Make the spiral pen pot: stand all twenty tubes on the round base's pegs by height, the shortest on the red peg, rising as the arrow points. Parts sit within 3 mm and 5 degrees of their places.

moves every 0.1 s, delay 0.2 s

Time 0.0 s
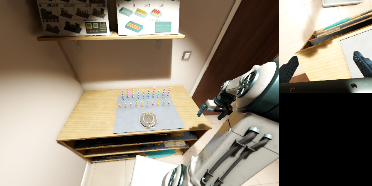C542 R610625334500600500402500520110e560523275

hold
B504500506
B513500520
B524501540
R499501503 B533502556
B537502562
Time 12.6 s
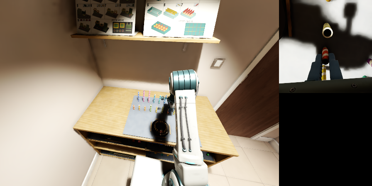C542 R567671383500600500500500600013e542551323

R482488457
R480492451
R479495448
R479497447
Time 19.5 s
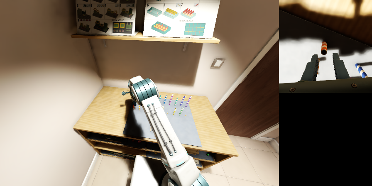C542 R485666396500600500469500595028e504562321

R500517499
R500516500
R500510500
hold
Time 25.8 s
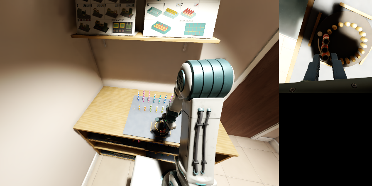C542 R549666336500600500470500595022e537529294

R475489539500494500500
R471493544500493500500
R470496546500492500500
R469500547500492500500
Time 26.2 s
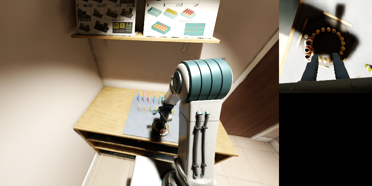C542 R541659348500600500464500593028e533529294

R470502548500492500500
R470505548500492500500
R470507547500492501500
R472508544501493501500
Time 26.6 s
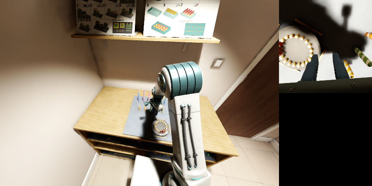C542 R528658367501600500453501588028e527536304

R475509540501494500500
R481511531501495500500
R487511521500496500500
R494507511
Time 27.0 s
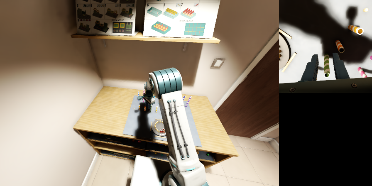C542 R516662386500600500444501583028e521547316

hold
hold
hold
R500507500
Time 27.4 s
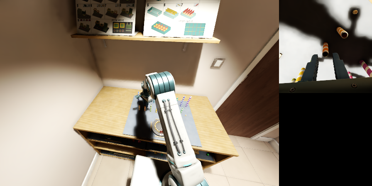C542 R512665391501600499441501581028e519553321

R500514500
R500517500
R500514500
R500509500
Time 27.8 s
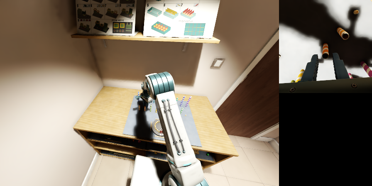C542 R512668391500600500441501581028e519554322

hold
hold
R500499500501500500482
hold
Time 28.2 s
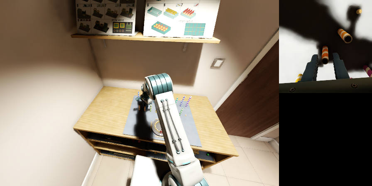C542 R512672391500600500441501581028e519556323

hold
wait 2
R501500499500500500497
R501500500500500500497
R500500500500500500497
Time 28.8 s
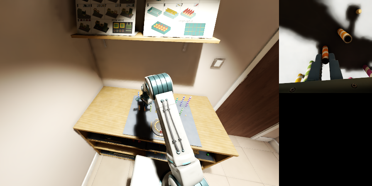C542 R512672391500600500441500581013e519556323

R500500500500500500497
R500498500500500500497
R500490500500500500497
R500482499500500500497
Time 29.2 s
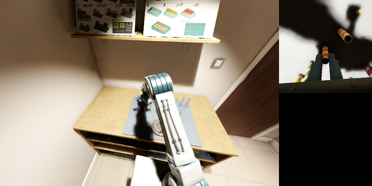C542 R512672391500600500441500581013e519556323

R504480494500500500497
R510483487499500500506
R518487478
R524490471
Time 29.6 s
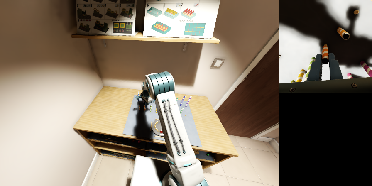C542 R513666391500600500441500581013e519552320

R528492465
R531494461
R534496458500500500500
R536497457
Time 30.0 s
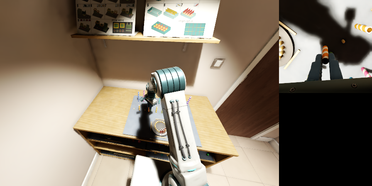C542 R522661379500600500441500581013e525543313

R536497456
R535498457
R534500458
R532501460
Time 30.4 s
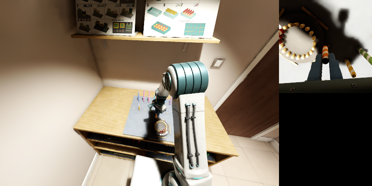C542 R537659362500600500441500581013e533534302

R527502464
R522504470
R514506477
R506506484
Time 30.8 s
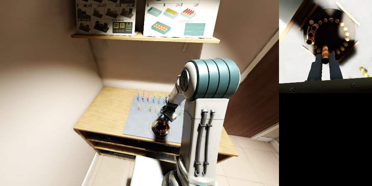C542 R551660345500600500441500581013e540529294

R501504491
hold
hold
hold
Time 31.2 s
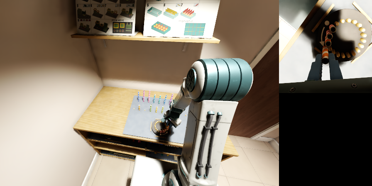C542 R555662338500600500441500581013e542528292

R497500501
R494501503
R494501503
R496501502
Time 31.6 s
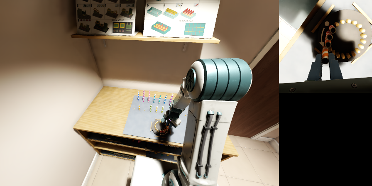C542 R554662338500600500441500581013e542528292

R498502501
R500505500
R500508500
R500510500
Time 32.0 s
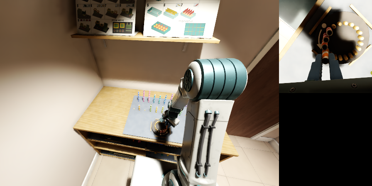C542 R552663339500600500441500581013e541528293

R500511500
R500511500
R500507500
R500503500
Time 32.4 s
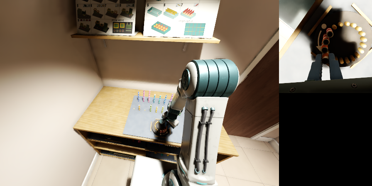C542 R552667338500600500442500581013e541530297

hold
hold
R500500500500500500510
hold
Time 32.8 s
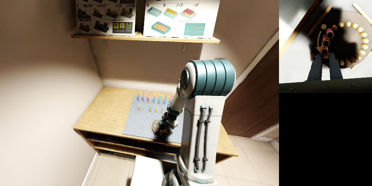C542 R552668339500600500441500581013e541531298

hold
hold
hold
hold
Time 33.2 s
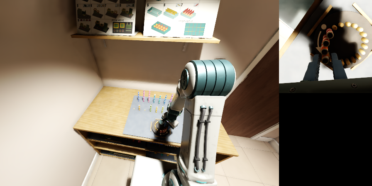C542 R552669338500600500441500581023e541531298

R500490499
R498480499
R492476506500499500500
R484478515500498500506
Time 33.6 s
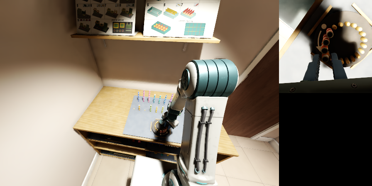C542 R552666338500600500441500581023e541530297

R476483525500496500500
R469487531500495500500
R464491537500494500500
R462495540500493500500
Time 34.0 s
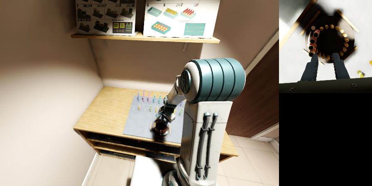C542 R544657346500600501438500579029e538528291

R462498541500493500500
R462500542500494501500
R461503542500494501500
R462505541500493500500
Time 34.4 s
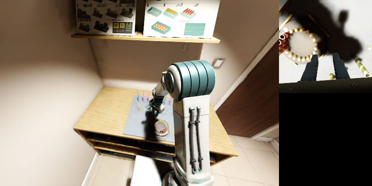C542 R528655362501600500431500572029e531532299

R462506541501493500500
R463507541501494500500
R465509538500494500500
R469511534500494500500
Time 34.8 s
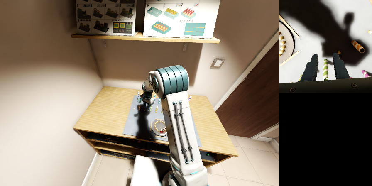C542 R512657380500600500424500565029e523541310

R477511526501496501500
R485510518501497501500
R493506509
hold
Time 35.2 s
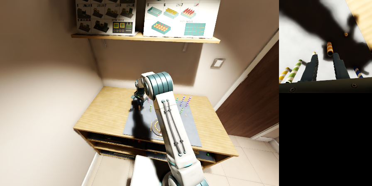C542 R500662392500600500420500560029e517553320

hold
R501500499
R501502500
R500508500
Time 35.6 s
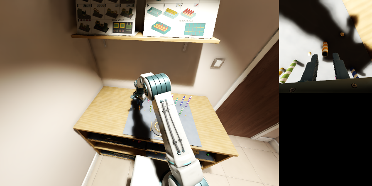C542 R498663394500600500419500559029e516555322

R500514499
R500516499
R500514500
R500509500
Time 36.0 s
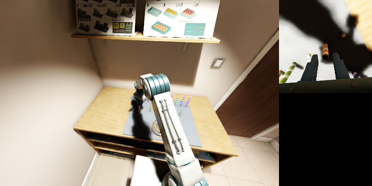C542 R498667393500600500419500559029e516557323

R500503500
hold
R501499500500500500481
hold
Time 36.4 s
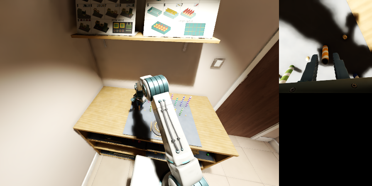C542 R498670393500600500419500559029e515559324

hold
hold
hold
hold
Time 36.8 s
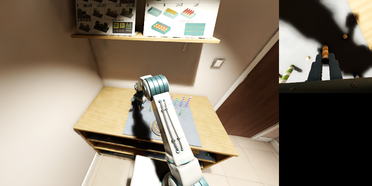C542 R499670394500600500419500559012e515559324

R499489500
R501479499
R510476491
R522480482
R532484473
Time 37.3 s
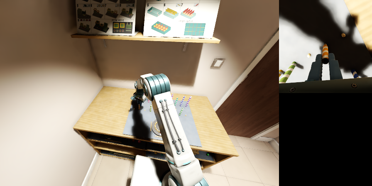C542 R499665393500600500419500559012e516556322

R539487468
R542491465
R543493464
R543496463
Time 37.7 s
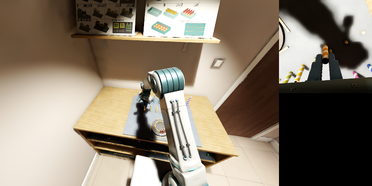C542 R513658382500600500419500559012e523545314

R543497463
R543499462
R542500462
R541502462
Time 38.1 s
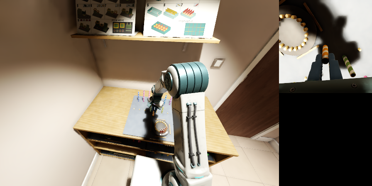C542 R531657366500600500419499559012e532536305

R539503464
R535505466
R529506470
R520507476
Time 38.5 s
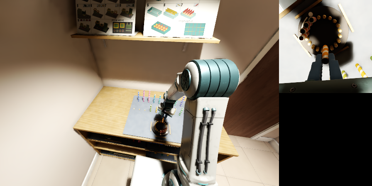C542 R549657351500600500419499559012e540530296

R513507483
R506505491
hold
hold
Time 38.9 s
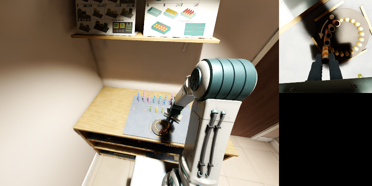C542 R557660342500600500419500559012e545528293

hold
R497500500
R494501500
R493502500
R495502500
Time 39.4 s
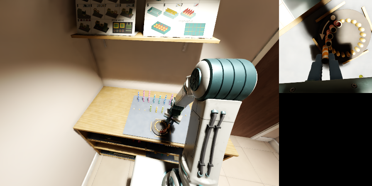C542 R556661342500600500419500559012e545528293

R497503500
R499504500
R500507500
R500510500
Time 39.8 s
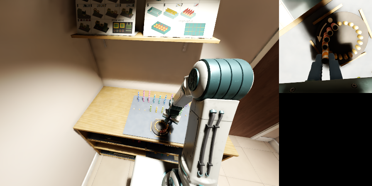C542 R554661342500600500419500559012e544529294

R500512500
R500511500
R500507500
hold
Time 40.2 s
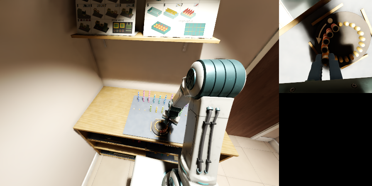C542 R554665342500600500419500559012e544530297

hold
R500501500500500500510
hold
hold
